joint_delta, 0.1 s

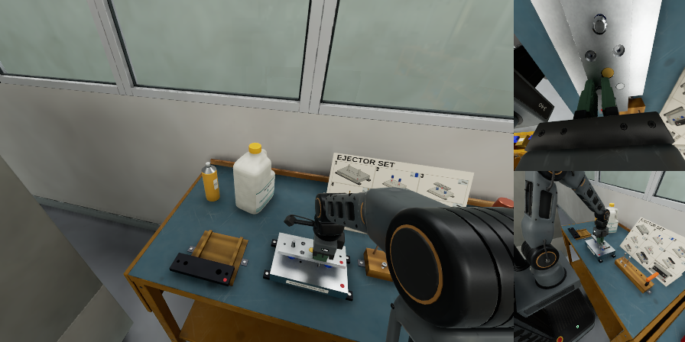R joints -10 14 119 -1 47 106, 434 67 109, 0 -1 -100, 100 -9 0, 11. Torso joints 424. Base. Camera 26 182 687, 79 14 -59, 17 -99 0

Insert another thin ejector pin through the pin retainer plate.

R501500500502500497515 B500500500
